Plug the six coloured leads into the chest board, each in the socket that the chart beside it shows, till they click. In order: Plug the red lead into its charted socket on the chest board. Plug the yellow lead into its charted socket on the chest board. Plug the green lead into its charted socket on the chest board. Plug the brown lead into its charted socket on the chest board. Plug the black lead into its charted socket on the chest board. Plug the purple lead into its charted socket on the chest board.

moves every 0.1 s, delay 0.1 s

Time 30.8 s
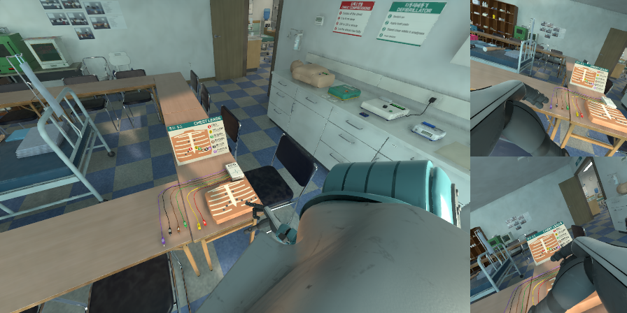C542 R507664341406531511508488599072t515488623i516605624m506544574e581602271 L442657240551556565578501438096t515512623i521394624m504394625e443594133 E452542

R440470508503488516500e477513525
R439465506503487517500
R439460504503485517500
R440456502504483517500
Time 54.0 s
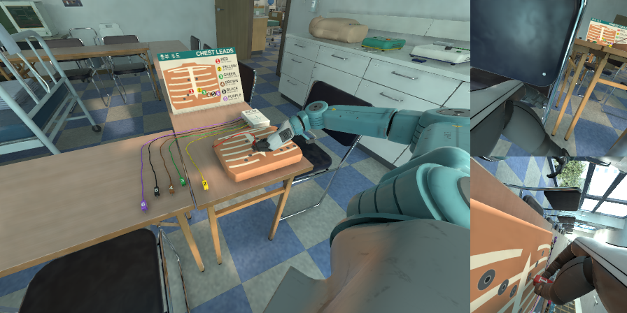C542 R517599375432556548442500418002t517534624i516557625m506545563e600548318 L468654217551556565578501438096t515512623i521394624m504394625e461582117 E452542

R500507499t501521492i504480491e499496502
R501508500t502525490i504477489e498495503
R501508501t503528487i505473486e497497504
R501509501t505532485i505469483e497497505
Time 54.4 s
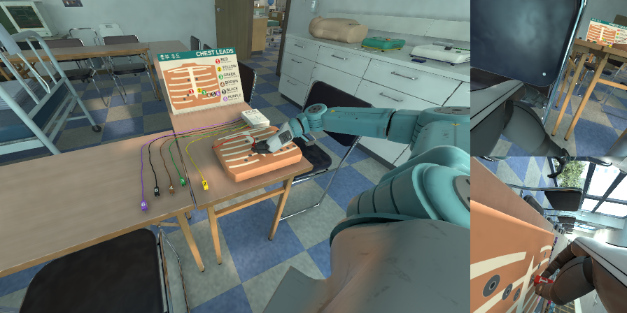C542 R517601375432556548442500418001t515535624i518557625m506545563e599548319 L468655217551556565578501438096t515512623i521394624m504394625e461582117 E452542

R501510501t506535482i505466480
R500510501t508538479i508463477
hold
R500506501
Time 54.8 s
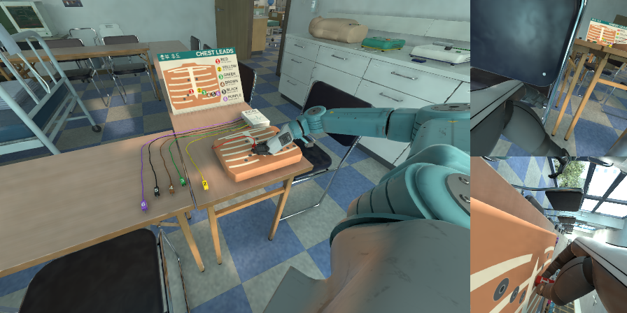C542 R517603375432556548442499418000t514536624i516557625m506545563e599547320 L468655217551556565578501438096t515512623i521394624m504394625e461582117 E452542

R500503501
R500500500
hold
hold
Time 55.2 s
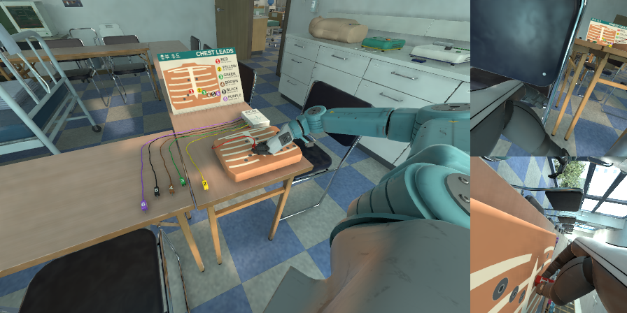C542 R517602374432556548442499418000t515536624i516557625m506545563e599547319 L468655217551556565578501438096t515512623i521394624m504394625e461582117 E452542

R500499500
R499498500
Rt507535482i507466480
Rt506529487i506472486m500501499
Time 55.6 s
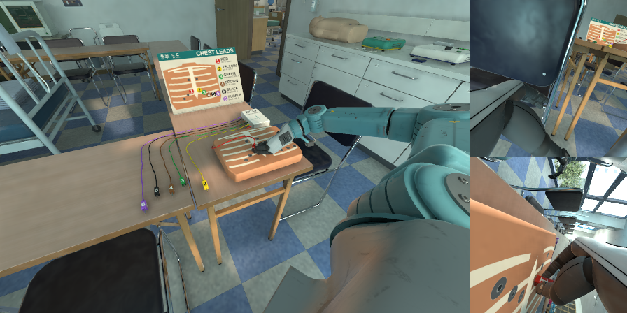C542 R517602374432556548442500418001t515535624i516557625m506545563e599546319 L468654217551556565578501438096t515512623i521394624m504394625e461582117 E452542

R500499500t505522491i504478490m500501498
Rt504519493i503481492m500500499
Rt504524490i504477489
Rt503518493i503483493
